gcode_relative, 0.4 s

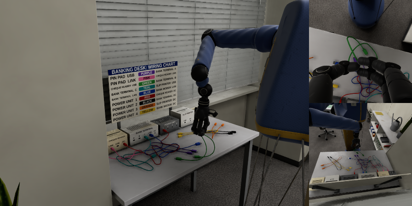R 470 -173 140, 6 0 -100, 23 97 1, 0, tips 0 -14 158, 15 2 159, -15 1 159. Camera 117 1081 721, 44 -85 -29, -89 -45 -2

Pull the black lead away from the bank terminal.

G91 G1 X-24.9 Y-45.4 Z-49.5 A-0.4 B0.1 C0.1 S0.0
